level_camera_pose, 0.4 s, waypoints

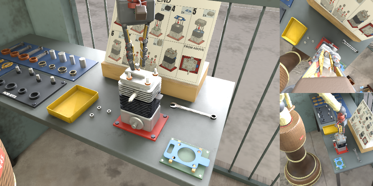R -12 316 557, 1 100 0, 98 -1 21, 20. Camera 542, -1 62 78, 100 1 0
R497579389501600500598499521020

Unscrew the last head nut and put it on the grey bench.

R497579389500600500571500430020
